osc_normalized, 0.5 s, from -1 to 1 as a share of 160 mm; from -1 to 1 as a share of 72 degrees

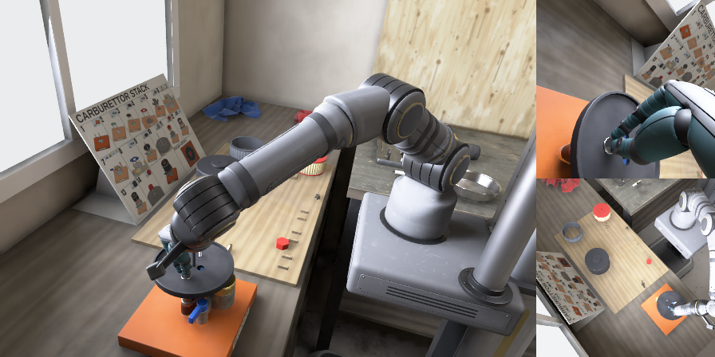R 445 349 975, -9 -13 -99, 82 -57 0, 0, tips 9 33 104, 14 44 106, 5 37 59. Base. Camera 209 779 1430, 21 -84 -49, -95 -29 9

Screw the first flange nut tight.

[0.004, 0.000, 0.000, -0.007, -0.004, -0.118, 1.00, 0.000, 0.000, 0.000, 0.000, 0.000, 0.000, 0.000, 0.000, 0.000, 0.000, 0.000, 0.000]
